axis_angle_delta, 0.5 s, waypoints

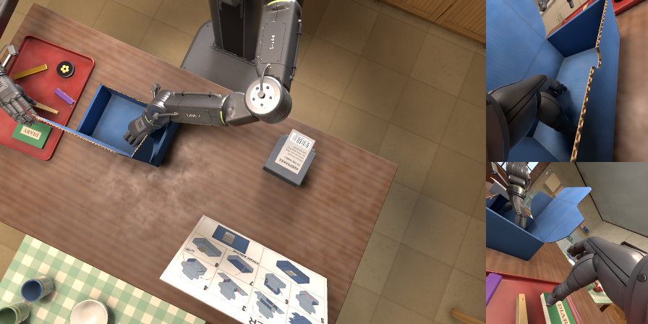R 605 -320 100, 28 51 -82, 40 71 58, 81, tips 13 -10 103, 18 89 104, 3 90 106, -11 90 102, -23 87 86. L 519 -32 12, 2 -1 -100, -71 70 -3, 81, tips 12 11 103, 18 -89 104, 3 -90 104, -10 -90 102, -23 -85 87. Base. Camera 608 341 1047, -12 -5 -99, -41 91 1

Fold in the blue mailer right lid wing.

right position: 1.4 4.5 -0.3; rotation: -0.85 0.26 -0.46 0.7; thumb: 0.0 0.1 0.1; index: 0.0 0.0 0.0; middle: 0.0 0.0 0.0; ring: 0.0 -0.1 0.0; little: 0.0 0.0 0.0
left position: -0.2 0.2 -1.3; rotation: 0.56 0.83 -0.04 1.7; thumb: 0.1 -0.1 0.1; index: 0.1 -0.1 0.0; middle: 0.1 0.1 0.3; ring: 0.0 0.0 0.0; little: -0.1 -0.2 -0.2
base: 0.0 0.0 0.0
